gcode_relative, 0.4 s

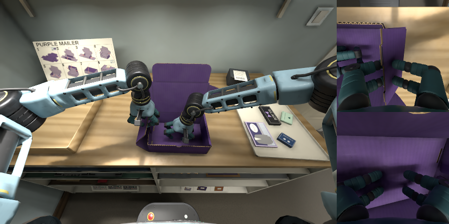R 421 -35 4, 1 25 -97, 2 97 25, 36, tips 19 -26 111, 19 26 111, -19 26 111, -19 -26 111. L 423 98 103, 0 5 -100, 3 100 5, 0, tips 19 6 106, 19 -9 112, -19 -9 112, -19 6 106. Base. Head 0 49. Camera 129 3 511, 66 0 -75, 0 -100 0

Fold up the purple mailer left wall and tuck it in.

T1 G91 G1 X0.0 Y0.0 Z0.0 A0.0 B0.0 C0.0 S43.5
T1 M100 (thumb) 0.0 -2.0 -0.6
T2 G91 G1 X-0.4 Y-8.0 Z1.2 A1.7 B0.0 C0.0 S0.1
